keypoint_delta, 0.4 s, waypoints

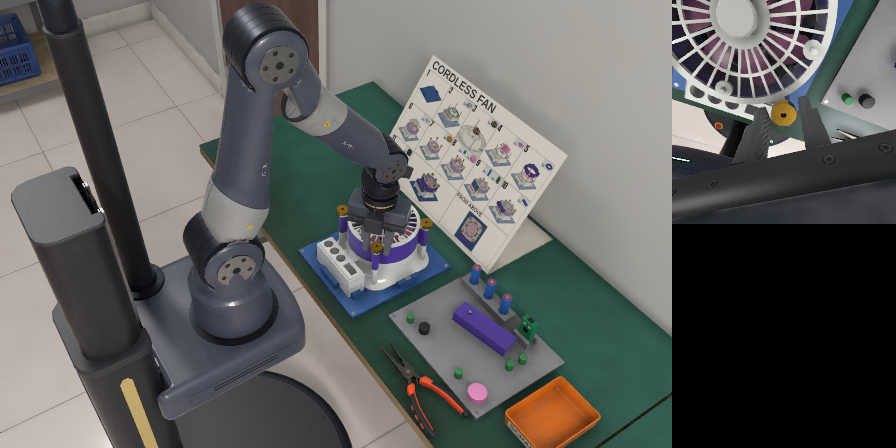R 86 1005 918, 0 100 0, 95 0 -32, 31. Base. Camera 1128, 0 72 70, 100 -1 0

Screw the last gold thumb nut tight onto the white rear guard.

R500500500507499455493499546 B500500500
